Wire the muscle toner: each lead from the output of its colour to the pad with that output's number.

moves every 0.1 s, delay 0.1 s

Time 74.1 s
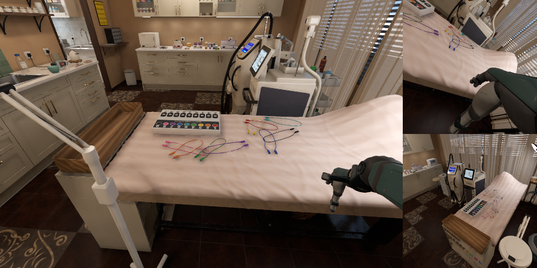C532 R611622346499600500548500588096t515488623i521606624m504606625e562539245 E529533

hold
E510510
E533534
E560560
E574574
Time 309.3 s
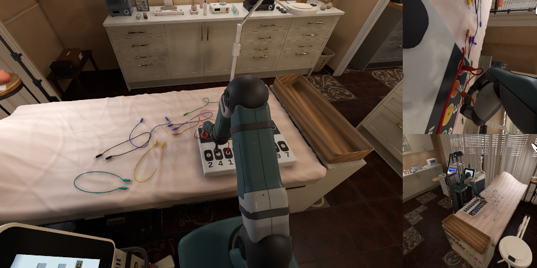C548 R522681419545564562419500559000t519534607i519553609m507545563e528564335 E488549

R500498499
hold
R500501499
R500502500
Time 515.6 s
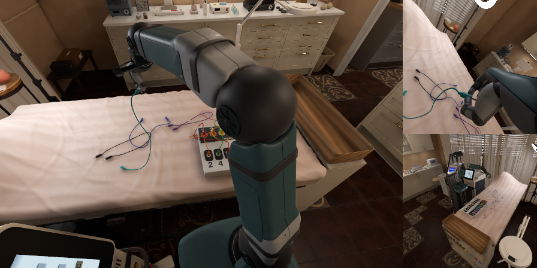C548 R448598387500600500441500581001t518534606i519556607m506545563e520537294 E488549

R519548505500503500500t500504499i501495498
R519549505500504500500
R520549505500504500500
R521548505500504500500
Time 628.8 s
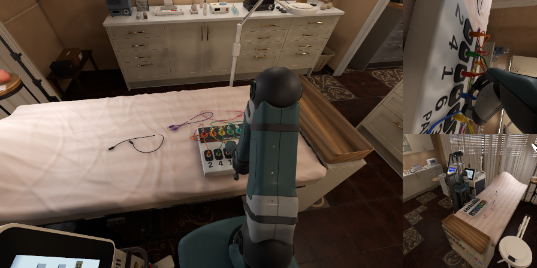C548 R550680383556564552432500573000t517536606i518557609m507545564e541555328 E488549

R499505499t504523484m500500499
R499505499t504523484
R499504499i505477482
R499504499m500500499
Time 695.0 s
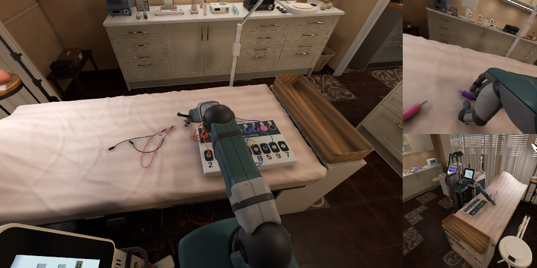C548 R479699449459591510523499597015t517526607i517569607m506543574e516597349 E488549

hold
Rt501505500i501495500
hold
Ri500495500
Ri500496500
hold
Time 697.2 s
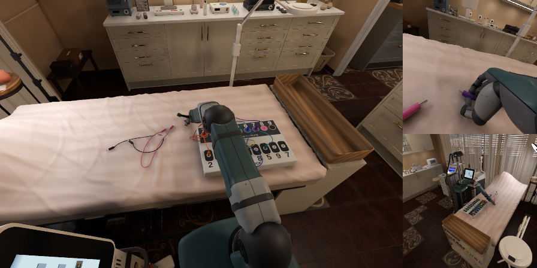C548 R479700449459591510523499597004t518533607i518561608m506543575e516598349 E488549

hold
hold
Rt500505500
hold
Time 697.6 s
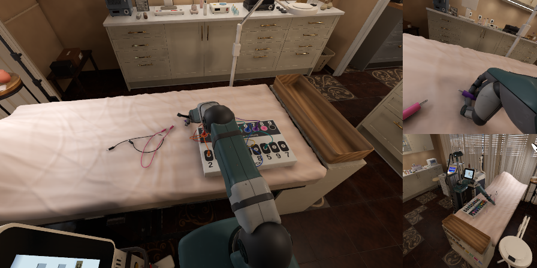C548 R479700448459591510523499597004t518533607i518561608m506543575e516598349 E488549

hold
hold
Rt500498499i500498499m500500499
Rt501501497i501495497m500500497
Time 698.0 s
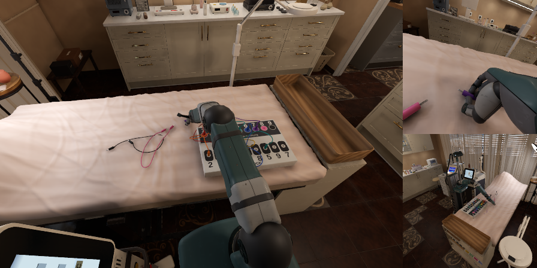C548 R479700448459591510523499597000t518537607i518561608m506543575e516598349 E488549

hold
Rt500501498i500497499m500500497
Rt500502499m500500497
Rm500500497
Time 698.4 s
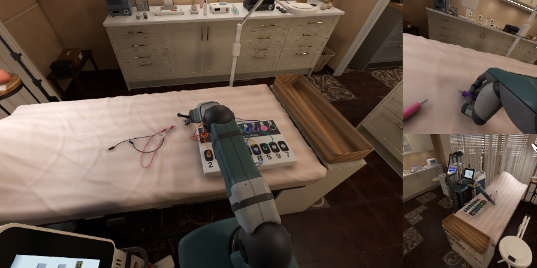C548 R479700448459591510523499597000t518536605i518559607m507543571e516598349 E488549

Ri500497499m500500497
Rt500503499m500500497
Rm500500497
Rt500504499m500500497
Rm500500497
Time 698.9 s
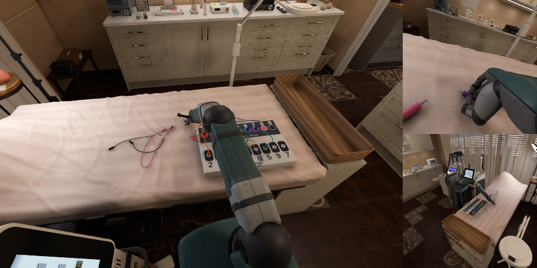C548 R479700448459591510523499597000t518536605i518559607m507544566e516598349 E488549

hold
Ri501496499m500501498
Rt500502499i500497499
hold
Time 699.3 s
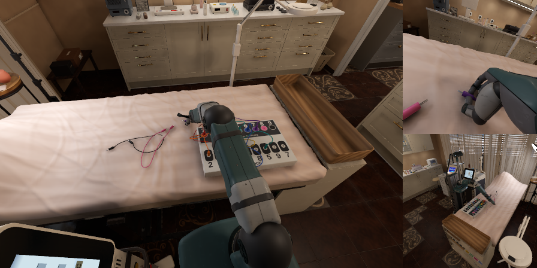C548 R479700448459591510523499597000t518537606i518559608m507544563e516598349 E488549

hold
Ri501497498
hold
hold
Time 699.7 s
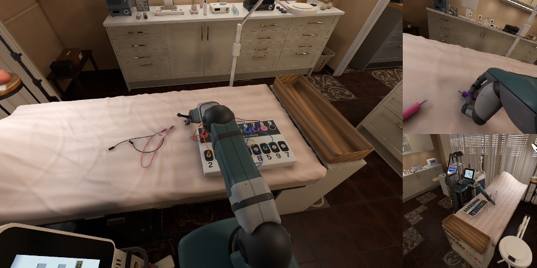C548 R479700448459591510523499597000t518536606i518559608m507545563e516598349 E488549

hold
R500499500
hold
hold
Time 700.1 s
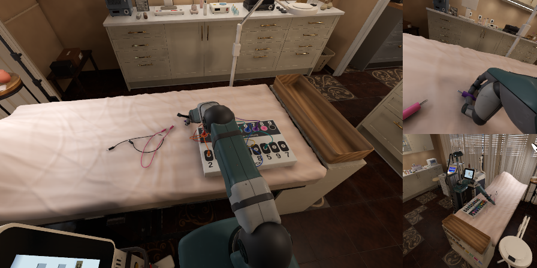C548 R479700448459591510523499597000t518536606i519559607m507545563e516598349 E488549

hold
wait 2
R500499500499495495500t501506497i501494497m500500501
R499499501498489489500t501510495i501490495
R499499501498487487500t502511494i502490494
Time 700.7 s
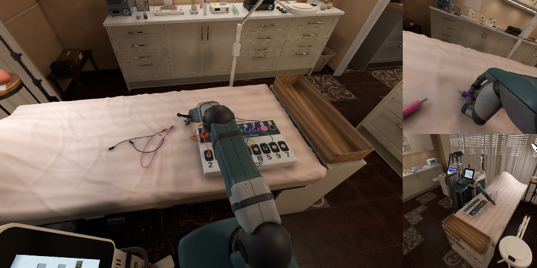C548 R479700448464593507518499598000t518536606i519558607m507545563e516598349 E488549

R500500500498487488500t501510495i502490495m500500499
R500500500499486488500
R500499500500486488500
R499499500500486489500
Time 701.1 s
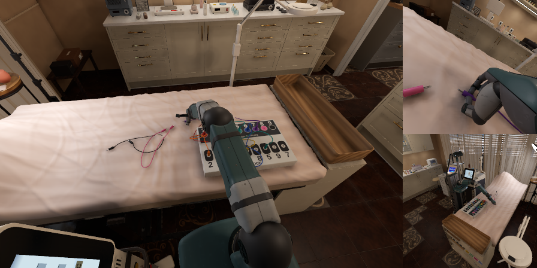C548 R480700448481598500497500600000t518537606i519558608m507545563e515600349 E488549

R500498500501486490500
R501492500501491493500
R502482500
R507472498500498498500
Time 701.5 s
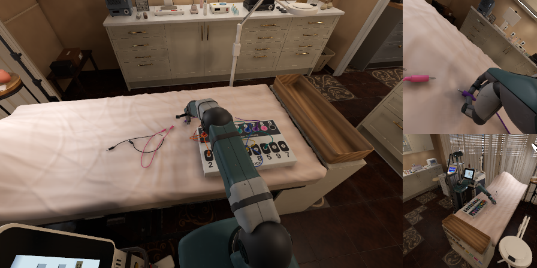C548 R481697448493600498481500598000t518537606i518558608m507545563e515600349 E488549

R513465495501496496500
R518459492501494494500
R521455491501493493500t501511494i502489493
R523454491502492492500t502513493i503487492
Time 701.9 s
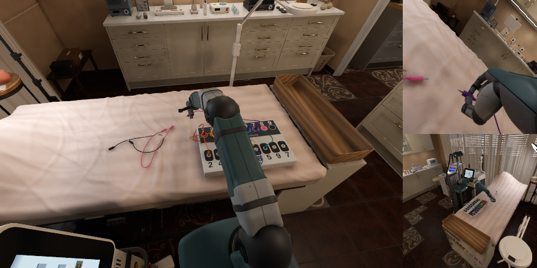C548 R487682446500600500474500597000t518537606i518558608m507545563e517587346 E488549

R524454491502492492500t502516491i503485490
R525455490502492492500t502518489i504483488
R527456489502492492500t502520488i504481487
R532460488503493492500t503521486i505480485
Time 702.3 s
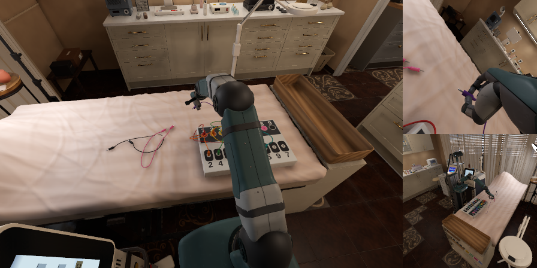C548 R499659441513599505462500592000t518537606i519558608m507545563e524567336 E488549

R537466486504493492500
R542475483504494491500
R545483482503496491500t502519487i504481486m500501500
R548492481503497492500t502515491i504484489m500501499
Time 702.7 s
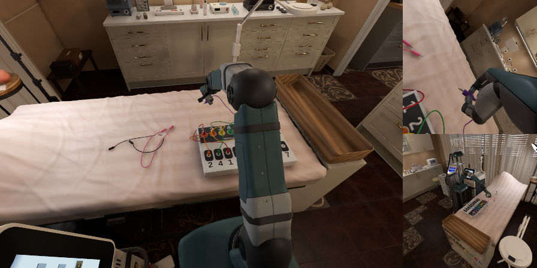C548 R517648435524596513454500589000t518538606i518558608m507545563e531554327 E488549

R549500481503498492500t502517489i504482487
R550504480504499493500i504483488
R550505480504500493500t501515491i503484489
R550506481503501493500t501511494i503488492
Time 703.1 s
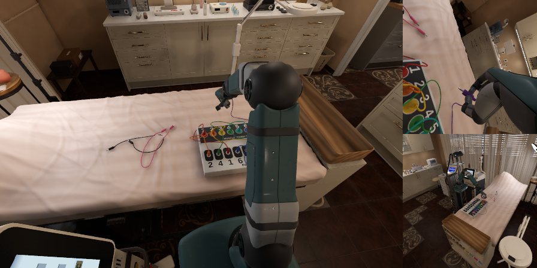C548 R535648427533592519452500588000t518538606i518558608m507545562e536550321 E488549

R550506481503501493500t500508496i502490494
R551507480503502492500
R551506480504502492500t501509495
R550506480504503493500
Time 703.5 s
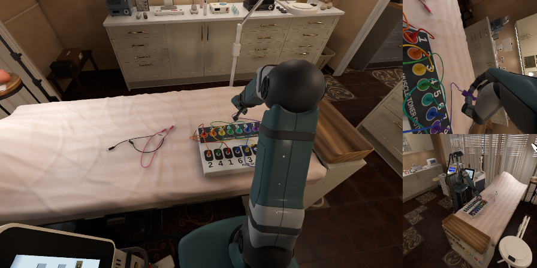C548 R557651419544587523454500589000t518537606i519558608m507545562e542546317 E488549

R550506480503504493500t502511494i502488492m500500501
R550507479503504492500t501510495
R550508479503504492500i501489493
R550509479503505492500t501511494
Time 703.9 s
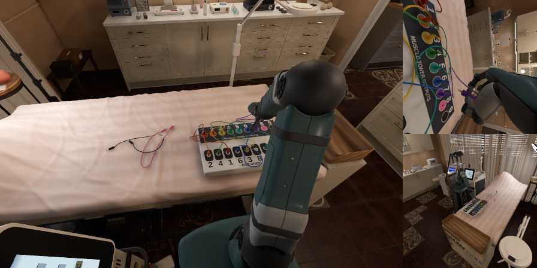C548 R578653410554580525459500591000t518537606i523557608m507545563e549545314 E488549

R549511478503505492500t502510494i497490493
R547513476503505492500t502512493i498488492
R546515475503506492500t503514492i500486491
R544518475502506492500t503516490i503484489
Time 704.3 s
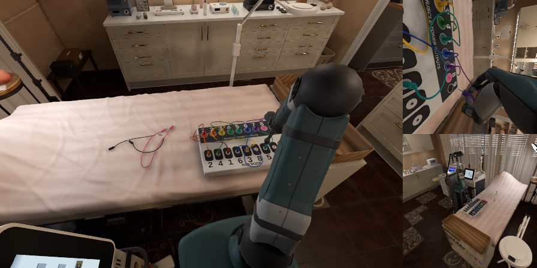C548 R600659400566571523467500594000t518537606i519558608m507546563e558547314 E488549

R540521476502505493500t502514492i502486490
R531524481502504494500t502511494i503488492m500500499
R522526486501503496500i502488493
R512523492500502498500t501509496i501490494
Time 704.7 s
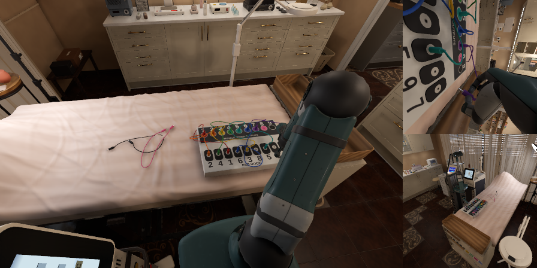C548 R613668392573565521472500596000t519537606i519558608m507546562e564551317 E488549

R504518497
R501511499
hold
hold
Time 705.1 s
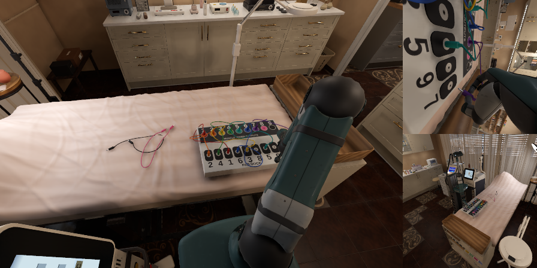C548 R615674391574565520473500596000t519537606i520558608m507545562e569557321 E488549

hold
R500507500
R500513501
R501514503501500499500
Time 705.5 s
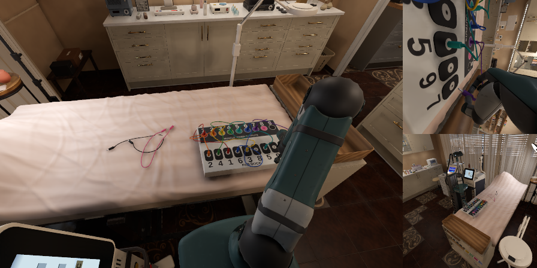C548 R615677391574565520473500596000t519537606i520558608m507545562e569559323 E488549

R502512504
R503508504
R503505504
hold
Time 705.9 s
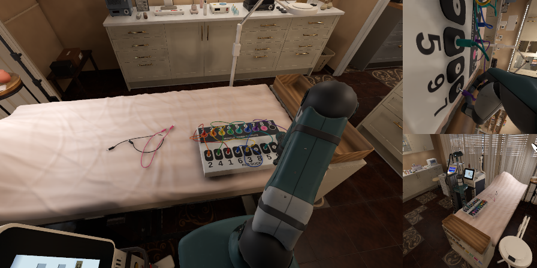C548 R616680392574564521473500596000t518537606i520558608m507545562e571562325 E488549

hold
hold
hold
hold
R500502501
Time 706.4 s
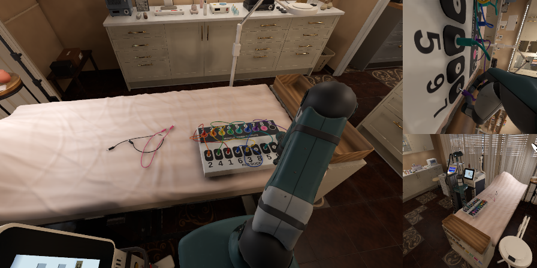C548 R616681393574564521473500596000t518537606i520558608m507545562e571562326 E488549

R500503501499500501500t501506498i500492495m500500501
R498502500t501504499i500494496
R495500499500499500500t501503499
R493499498i501495497
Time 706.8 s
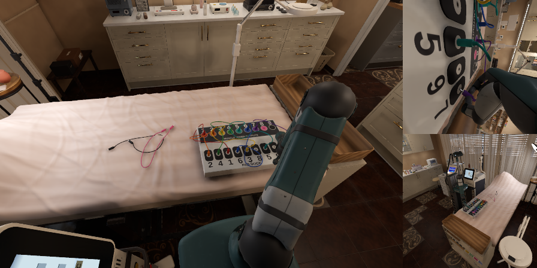C548 R616681393573565520473500596000t518537607i518558608m507545563e571563326 E488549

R493499497500499500500
R493499497
R493499498500499500500
R496499499
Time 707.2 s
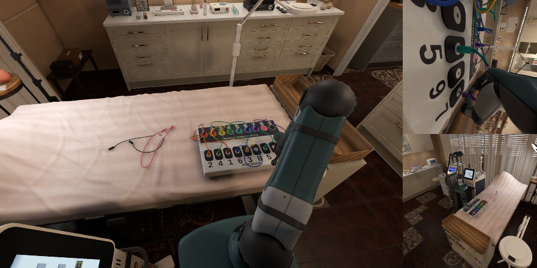C548 R613681392573565522472500596001t518536607i518558608m507546563e570561326 E488549

Rt501503498i501496497
Rt500503498
Ri501497498
hold
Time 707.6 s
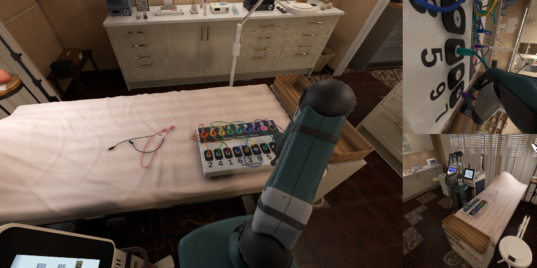C548 R612680392573565522471500596001t519536607i519558607m507546563e569561326 E488549

Rt500506497i501495497m500499501
R498500499t501513493i502488493m500499502
R497501499t503520488i504482488
R498502499t502518489i504484490m499500500
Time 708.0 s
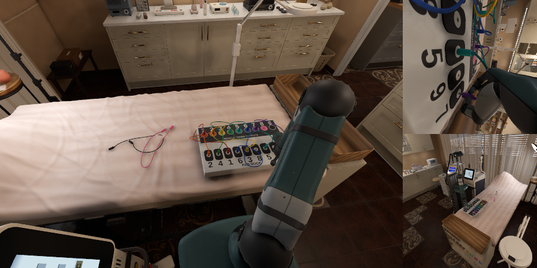C548 R612680392573565522471500596000t518536606i518558607m507545564e569561326 E488549

R499504499t501514492i503487493m500501498
R499505500t501516490i503485491
R499505500t502519488i504483489
R500505499t503521486i504481487
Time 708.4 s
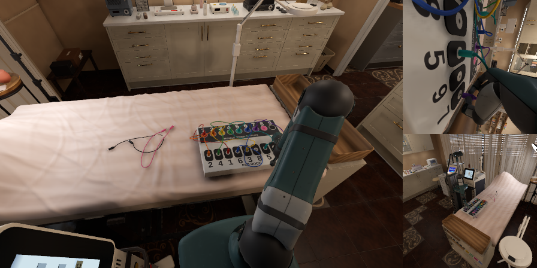C548 R612682392573564522471500596000t517537606i518558608m507546563e570562326 E488549

R500504499t504523484i505479485
hold
hold
R500502500t503520486i504481487m500499501
R500501500t501510493i502490493m500499505
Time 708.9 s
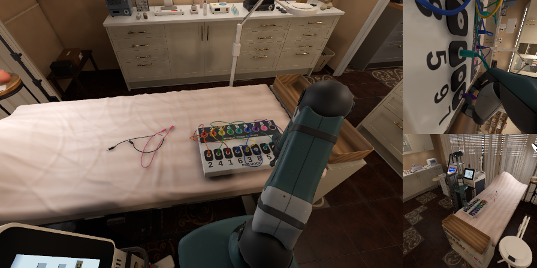C548 R612682392573564522471500596000t517537606i518559608m507546563e570562327 E488549

R500500500t501498500i500501499m500499507
R500500500500500501500t500493500i499506500m500498509
R501497500499503505500t500492501i499506500m500499508
R502495501498505509500m499500506
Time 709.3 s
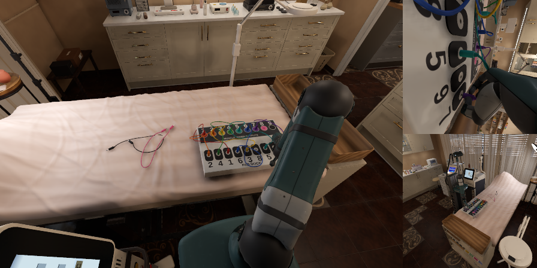C548 R612682392572566521472500596004t518533606i518562607m507543571e570562326 E488549

R503493501497507512500t500498500
R503493501497509514500
R504493502497510514500i500499500
R503494502498510514500i500499500
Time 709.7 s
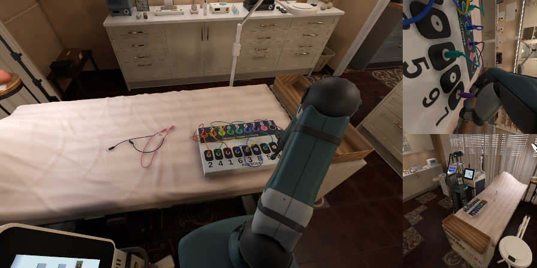C548 R612680391561579511483500599009t518530606i517565608m506543575e569558323 E488549

R503494502498511514500
R502496501499512514500m501501501
R502497501500513513500
R502498500500513513500
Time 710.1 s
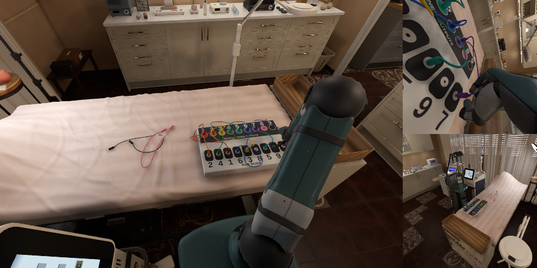C548 R613678391544590500500500600009t518530606i518564608m506544575e568556321 E488549

R501499500501513512500
R500499500501513512500
R500499500502513511500m500500499
R501499500503514511500
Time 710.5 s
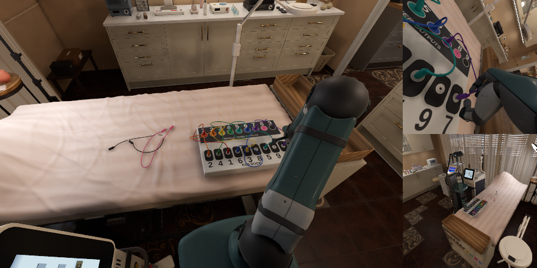C548 R612678391527596494519500598009t518530606i518564608m507544575e569556320 E488549

R501499500503514510500
R500500500503514510500
R500500500504514509500
R501500499504513509500
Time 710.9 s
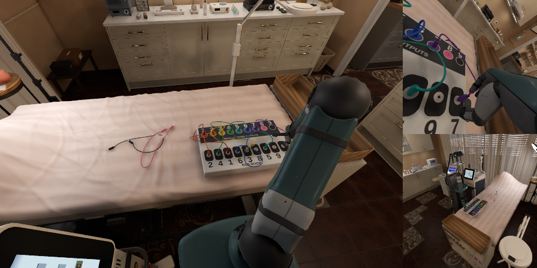C548 R612678391510599495539500592009t518530606i518564608m507544574e570556320 E488549

R501499499503512508500i500501500
R501499499503509506500
R501500500502505503500
hold
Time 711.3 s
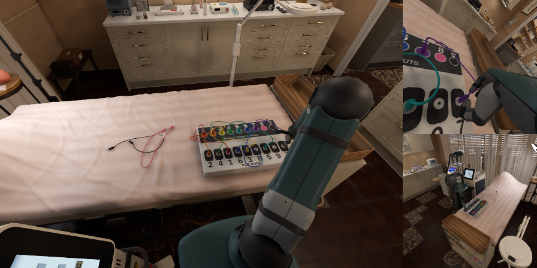C548 R611678391500600499553501585009t518530606i518564608m507544574e570556319 E488549

hold
hold
R499499500t500505500i500495500
R498499501501499499500
R499500501
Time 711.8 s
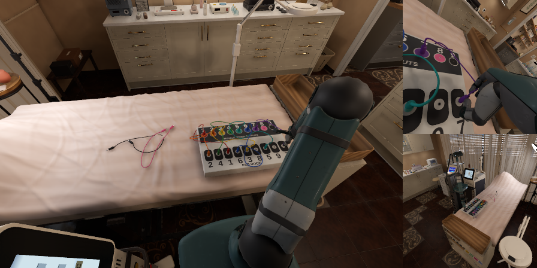C548 R611678391500600500553500585004t518533606i518561608m507544574e570556319 E488549

R499501500500500500500i501495500
R500501500t500501500i501495500
R500501500t500497500i501495500
R500502500i500495500
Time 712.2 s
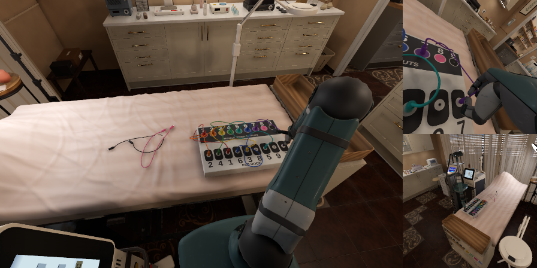C548 R611678392500600500553500585000t518535606i519556608m507544574e570556319 E488549

R501503499i500495499
R501504499i500495499
R501504499i501495499m499500500
R500505499t500503499i500498499
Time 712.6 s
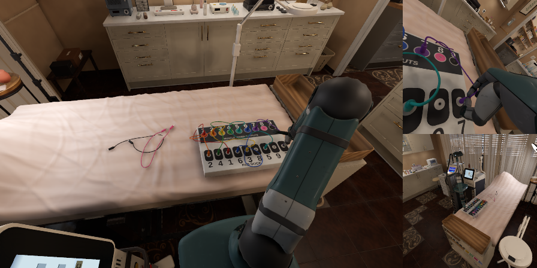C548 R611679391500600500553500585001t518532606i519551608m507544574e571556320 E488549

R500505499t501512495i502491494m500500498
R499507499t502520489i503484488m500500497
R499508499t503524485i505480483
R499510499i505479483m500500497
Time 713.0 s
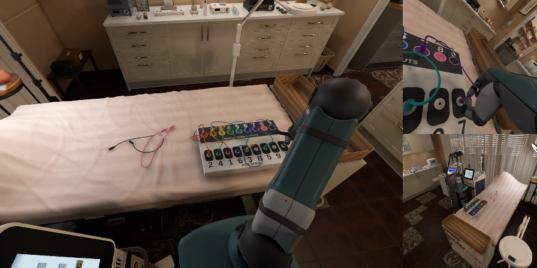C548 R612680392501600501553499585000t518534606i519552608m506544572e571557321 E488549

R499511499i505478483m500500497
Rm500500497
Rm500500497
hold
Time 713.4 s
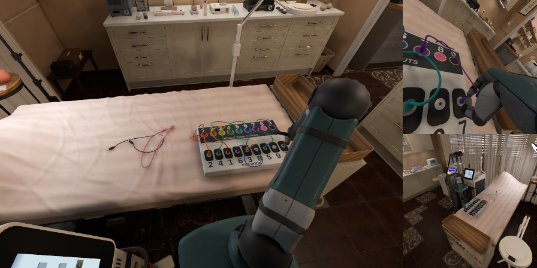C548 R612680392501600501553499585000t518535607i519552608m506544568e571557321 E488549

Rt503524484i505477481m500500497
Rt503523485i505478482
R500504499t502514493i503487491m500499500
R500501500500500500500t498497503i498510501m500500502
R500500500t497480505i496525504m500500507
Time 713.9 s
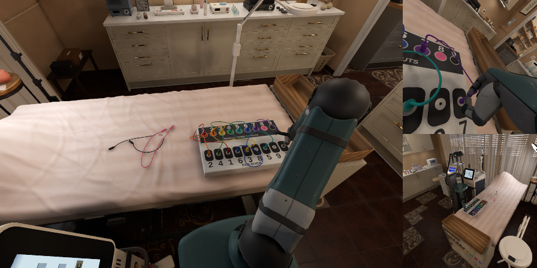C548 R612680392501600500553499585000t518535607i519552608m506544566e571557321 E488549

Rt496478505i496528504m500500507
R500500500t497480503i497528502
R500499501t499491500i498520499m500500503
Rt501497499i499514498m500500502
